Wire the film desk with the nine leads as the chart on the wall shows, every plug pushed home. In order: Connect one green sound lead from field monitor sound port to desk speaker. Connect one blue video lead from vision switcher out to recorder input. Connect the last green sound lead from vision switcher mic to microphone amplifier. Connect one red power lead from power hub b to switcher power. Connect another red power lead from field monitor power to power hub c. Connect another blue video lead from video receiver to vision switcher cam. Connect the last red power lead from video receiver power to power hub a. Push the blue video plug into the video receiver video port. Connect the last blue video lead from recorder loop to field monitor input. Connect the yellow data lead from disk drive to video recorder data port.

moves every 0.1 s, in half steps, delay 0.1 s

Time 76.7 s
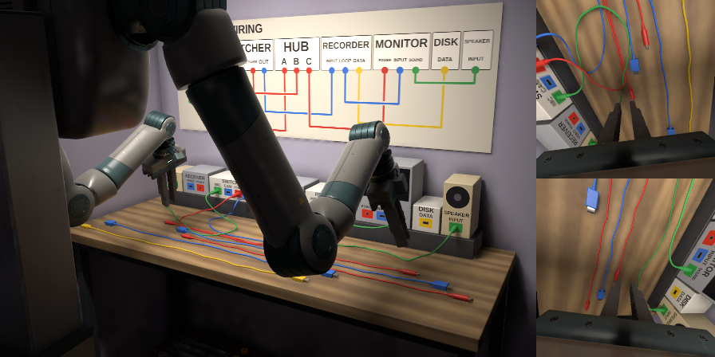C515 R578613524534593512540474588020e512582449 L423614622495593536437525426020e381586535

R505546488483518506500 L489540496489482510500
R500524496 L494524496
R496508497 L496508497496496502500
hold
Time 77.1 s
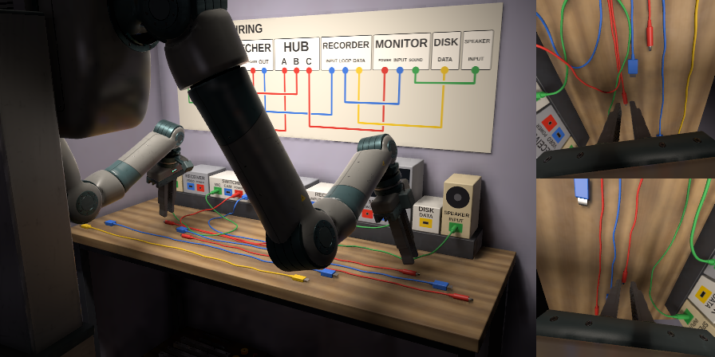C515 R581622521531595499552484584020e513582454 L421622621485595528446516417020e385585536

hold
hold
hold
hold
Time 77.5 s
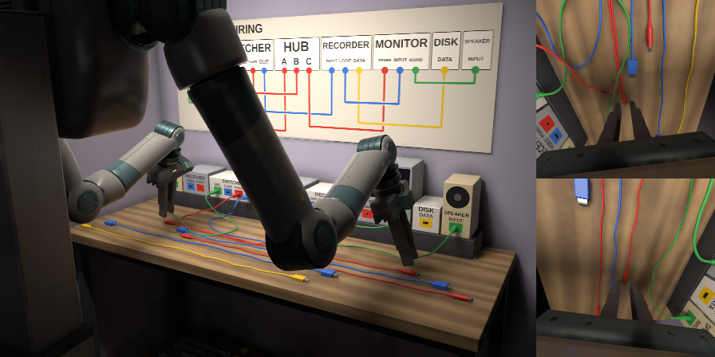C515 R581623521531595498553484584020e513582454 L421622621485595527447516417020e385585536

hold
R496498500 L496500500
hold
hold
hold
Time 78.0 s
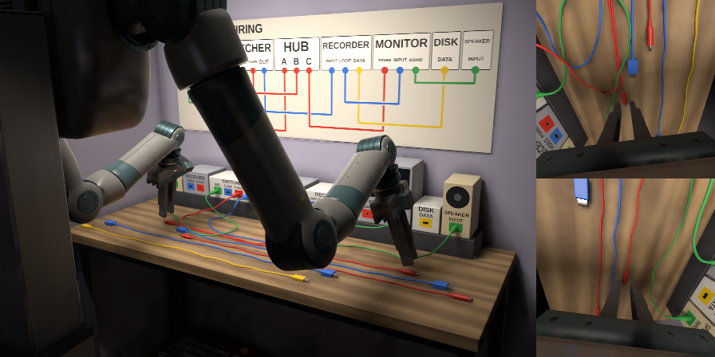C515 R580623521531595498552484584020e513582454 L421622621485595527447516417020e385585536

L497498499
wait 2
R497500499496500502500 L500502500496500502500
R496504500492500506500 L502506499492502506500
R495512503485500510500 L505514502485502510500
R496518504481502512500 L507520501481502512500
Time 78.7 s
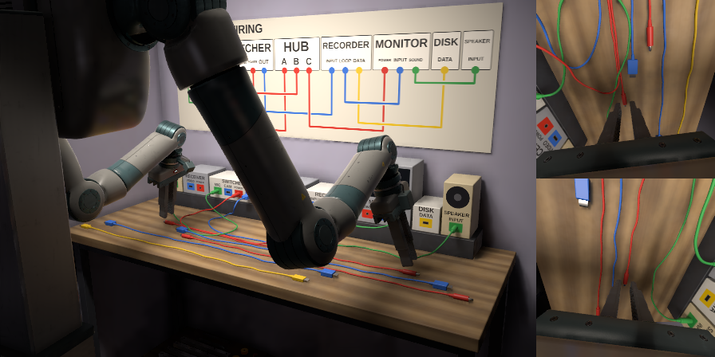C515 R580623521529595495553488584020e514581456 L421623621483595525446512416020e386584537

R496524504483502511500 L508526503483500511500
R496526504487502509500 L504528500487500509500
R496526500 L501528497
R495522498 L498524496
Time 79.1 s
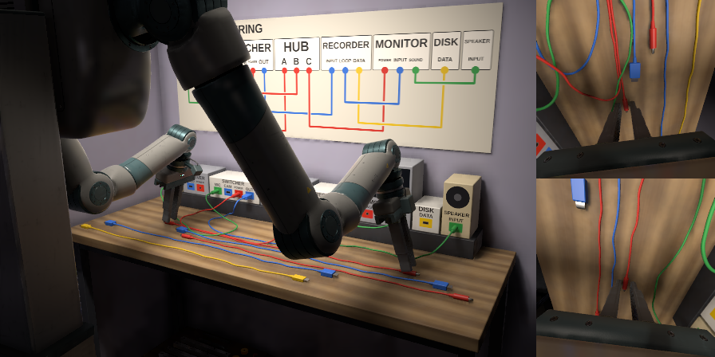C515 R580628522523596486554499584020e517580462 L423628622477596516446501416020e390581542

R496514497
L497506499
hold
hold
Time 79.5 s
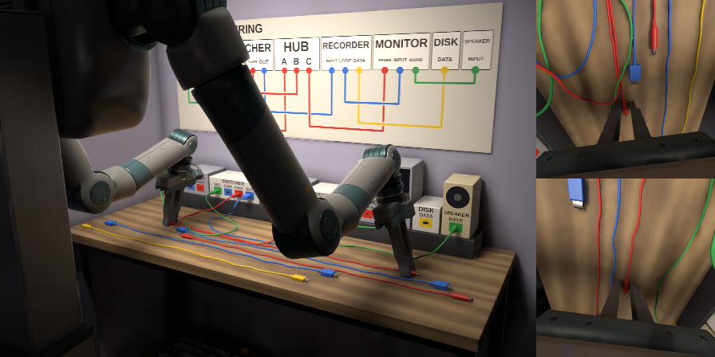C515 R580631522523596485554500584020e516580463 L423630622476596515446500416020e391581543

R498500501500500500480 L498500501500500500480
hold
hold
hold
R497498499 L497498499
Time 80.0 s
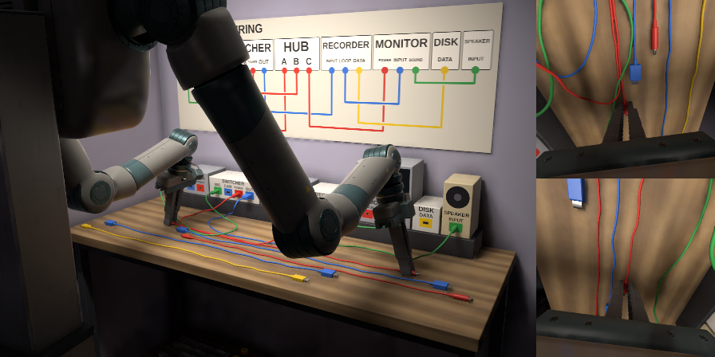C515 R580631522523596485554500584010e516580463 L423630622476596515446500416010e391581543

R496486500504500496500 L499488498504500496500
R495470503512498492500 L502470499512500492500
R495440507522498487500 L508442498522502485500
R495416516530494483500e488508461 L521420501529506481500e483514470
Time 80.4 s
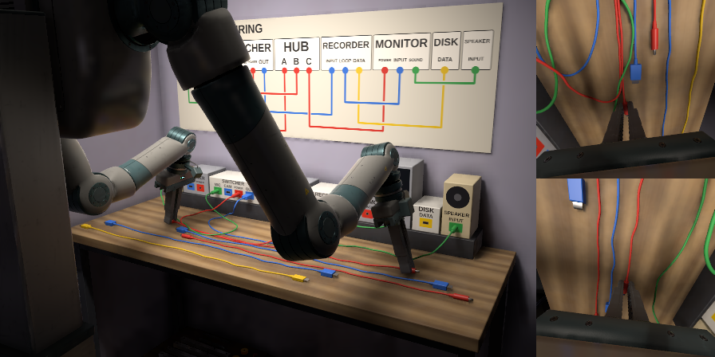C515 R580628522525596489554496584010e515580462 L423628622479596519446505416010e390582541

R501412542528486484500e502500481 L552416514527516482500e498504492
R508424570522476487500e520490508 L583426528520526486500
R512440592514466493500 L610440537513534489500
R514452600509458496500 L622452535507542492500
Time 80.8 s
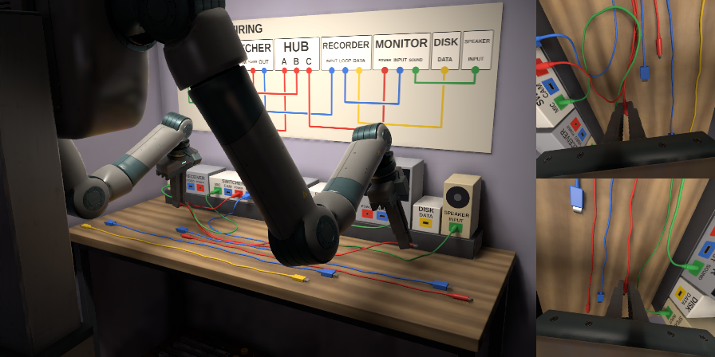C515 R580614530534594506544478587010e515581458 L433614624491594534439522424010e389583539

R505460591505454497500 L622460520504546494500
R493466580504452498500 L615466503501548497500
R482472563500452500500 L605474486500548500500
R475478553496450502500 L598480478499548503500e532476529
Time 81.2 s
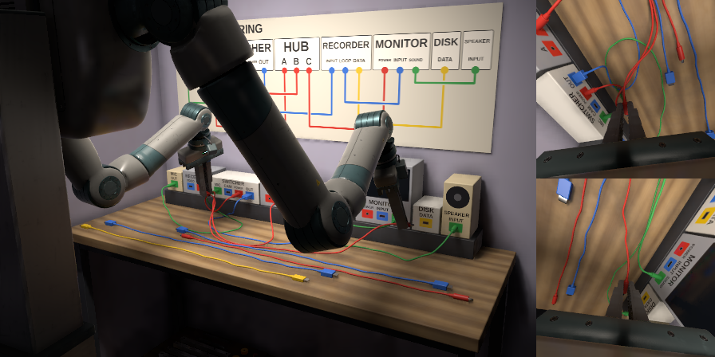C515 R581609546532593517520476595010e521577464 L454608628502593536421524443010e397578545

R470484544494450501500 L593486467496548504500
R467490537491452500500 L589492463495548507500
R464494531491452500500 L582494455495548509500
R460496527490454498500 L578496450495548509500
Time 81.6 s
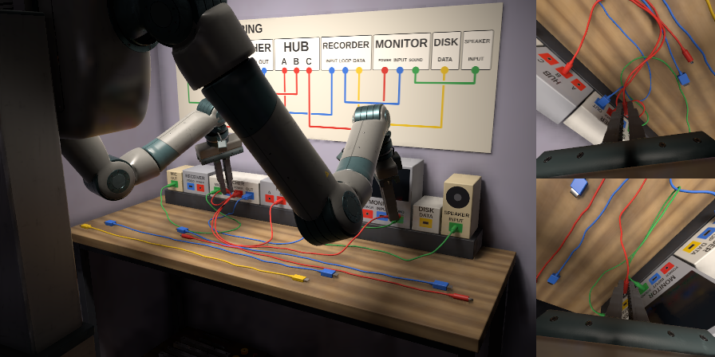C515 R577606553526594522492480598010e526574466 L470606623509594533408520467010e403574549

R458498523490452498500 L577496448498548510500
R458496523489452496500 L576498447498548510500
R460498522489452496500 L576500447499548512500
R460498522489454496500 L577498448499548512500
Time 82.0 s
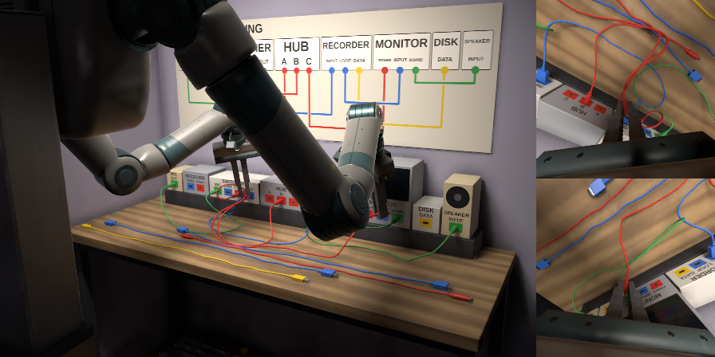C515 R570606558521595523464486592010e529572467 L483606614511595529401513494010e408571550

R460498522488454495500 L577498448499548512500
R460496522490454494500 L575498449501548511500e540466514
R458498523490452494500 L574498447501548511500e533462526
R461502524492452493500 L574500452503546510500e533460531
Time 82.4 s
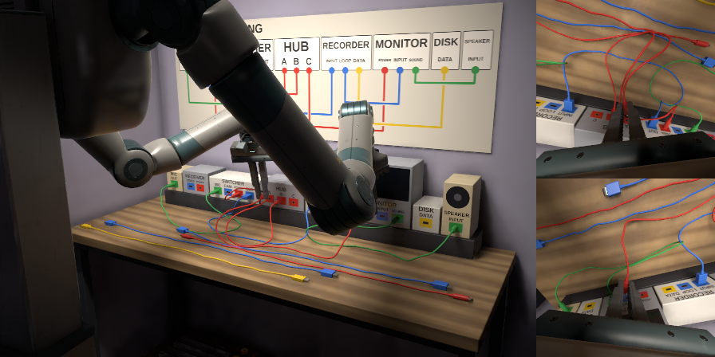C515 R564606562518596522440494580010e532569469 L497607605512596526403506522010e415567551

R471512532492454493500 L571512467502546508500
R485522537495458494500 L564524484503542505500
R497530535498466496500 L546530504502534504500
R506530530499476498500 L531530514500524500500
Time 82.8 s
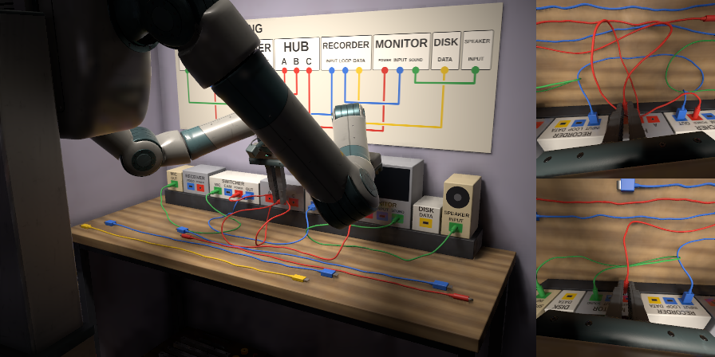C515 R560609567516596522421500561010e534567472 L509609600513596524412500547010e421560555

R504520518500486500500 L515520513499514498500
R502508508
R498500501502498499500
hold
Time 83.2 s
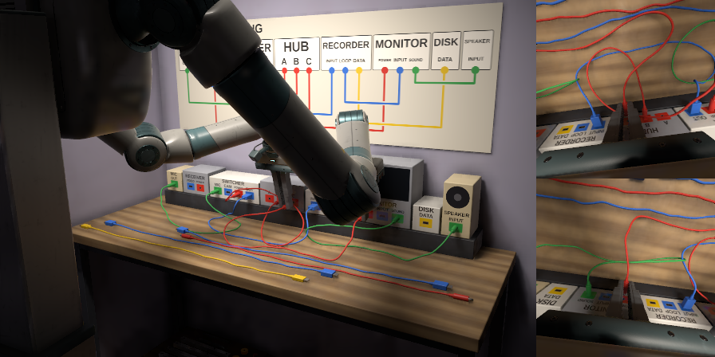C515 R561613571514596523416500554010e535566473 L513613602515596523416500554010e423558556

hold
hold
hold
Le500490513
L497496499e493482530
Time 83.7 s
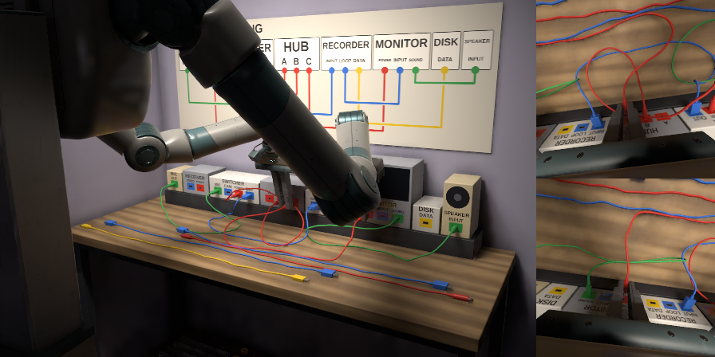C515 R561613570515596523416500554010e535566473 L512613602515596523416500554010e423558556

Le487476546
Le486470554
Le486466556
Le489462555
